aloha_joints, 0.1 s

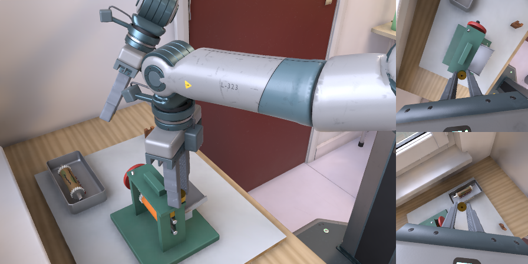R joints 55 55 -79 109 35 -68 -81, 642 -353 977, 50 -10 -86, -54 -81 -22, 27. L joints 63 0 -85 66 63 -83 13, 613 -92 923, 0 0 -100, -81 -59 0, 27. Torso joints 917. Base. Camera 853 365 1428, -43 -69 -58, -84 53 -1
[1.093, -0.006, -1.486, 1.154, 1.095, -1.454, 0.231, 0.21, 0.953, 0.966, -1.380, 1.903, 0.615, -1.192, -1.408, 0.21, 0.917, 0.000, 0.000, 0.000]

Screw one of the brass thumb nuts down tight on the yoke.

[1.138, -0.005, -1.569, 1.149, 1.166, -1.402, -0.411, 0.16, 0.952, 0.965, -1.380, 1.902, 0.614, -1.192, -1.407, 0.18, 0.917, 0.000, 0.000, 0.000]
